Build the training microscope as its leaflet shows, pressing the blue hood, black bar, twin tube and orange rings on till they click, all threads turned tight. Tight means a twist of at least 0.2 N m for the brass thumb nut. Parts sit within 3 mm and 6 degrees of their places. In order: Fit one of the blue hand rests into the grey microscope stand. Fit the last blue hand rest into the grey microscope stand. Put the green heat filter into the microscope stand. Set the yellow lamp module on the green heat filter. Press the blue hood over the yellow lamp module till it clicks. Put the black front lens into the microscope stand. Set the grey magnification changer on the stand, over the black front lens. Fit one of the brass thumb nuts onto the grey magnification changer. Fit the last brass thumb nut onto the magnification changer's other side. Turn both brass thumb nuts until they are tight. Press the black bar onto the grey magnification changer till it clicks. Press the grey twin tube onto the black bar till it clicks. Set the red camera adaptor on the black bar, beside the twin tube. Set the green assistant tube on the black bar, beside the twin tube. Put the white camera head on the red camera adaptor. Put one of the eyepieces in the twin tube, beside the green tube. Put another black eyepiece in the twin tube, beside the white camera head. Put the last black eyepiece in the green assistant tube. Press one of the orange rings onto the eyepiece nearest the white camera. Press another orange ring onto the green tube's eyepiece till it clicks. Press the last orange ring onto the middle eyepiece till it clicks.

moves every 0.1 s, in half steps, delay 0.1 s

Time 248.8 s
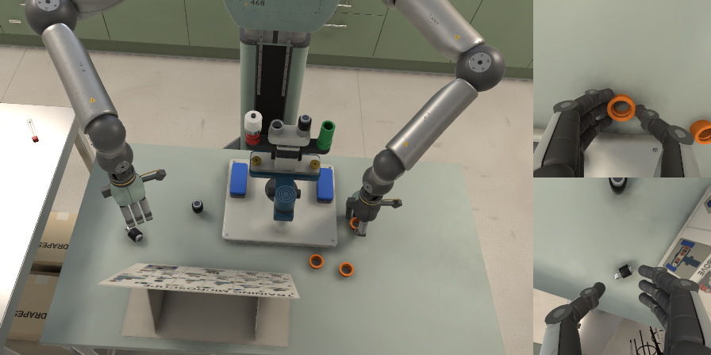C556 R423760395500600501537501407048t500466645i523532647m500532646r477532647e391655453 L575786401498600500496500400036t500526645i523479646m500473647r477479646e620665436

R494516495498536499500
R495516497498536499500
R495514497500536500500
R495516497500536500500
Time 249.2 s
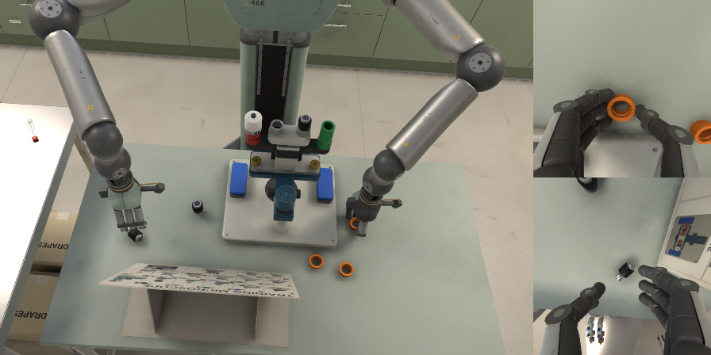C556 R421764394500600501509501400048t500466645i523532647m500532646r477532647e392658452 L575786401498600500496500400036t500526645i523479646m500473647r477479646e620665436

R495514496498536499500e507506495
R493516496498536499500e507508495
R495514497500536500500
R495516497500536500500
